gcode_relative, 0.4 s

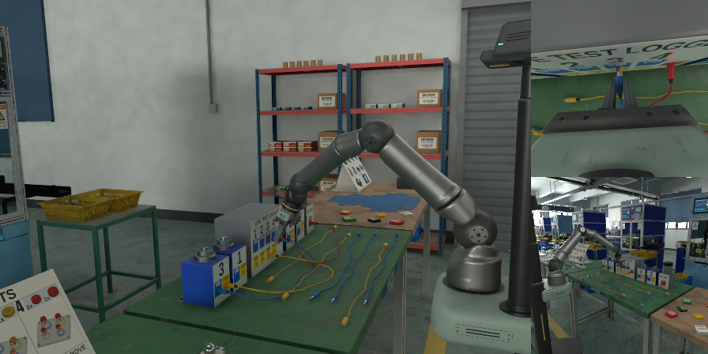R 691 -109 109, 41 0 -91, -1 -100 0, 12. Base. Camera 52 1442 587, 40 -91 -15, -92 -40 -3

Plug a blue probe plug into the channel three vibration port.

G91 G1 X17.4 Y-0.2 Z-0.3 A0.2 B-0.9 C0.1 S0.5
